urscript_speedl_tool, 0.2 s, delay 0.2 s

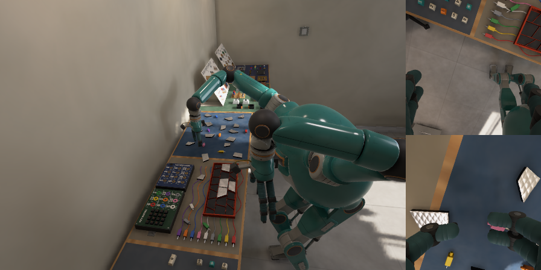R -83 729 1121, 1 100 2, -23 -1 97, 32, tips 0 -25 129, 12 24 130, -12 24 130. L 121 520 501, 0 100 0, -9 0 100, 126, tips 0 75 145, 12 -74 147, -12 -74 147. Base. Camera 786, -4 52 85, 100 8 0

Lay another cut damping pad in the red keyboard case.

speedl(in_tool([0.096, 0.115, 0.068, 0.02, -0.03, 0.88]), a=5) # right
rq_move(189) # right
set_thumb([0.000, 0.000, 0.000]) # right
set_index([0.000, 0.000, 0.000]) # right
set_middle([0.000, 0.000, 0.000]) # right
speedl(in_tool([0.000, 0.000, 0.000, 0.00, 0.00, 0.00]), a=5) # left
rq_move(0) # left
set_thumb([0.000, 0.000, 0.000]) # left
set_index([0.000, 0.000, 0.000]) # left
set_middle([0.000, 0.000, 0.000]) # left
set_base([0.000, 0.000, 0.00])
